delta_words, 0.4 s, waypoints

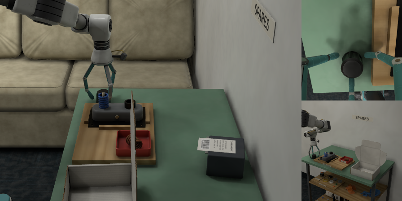R -175 839 1753, 0 100 0, -53 0 -85, 74, tips 0 -43 199, 38 21 200, -37 21 200. Base. Camera 862, 0 44 90, 100 -1 0

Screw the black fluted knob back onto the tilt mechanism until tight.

R right 0 close 25t500513500i488493500m512494500 B500500500
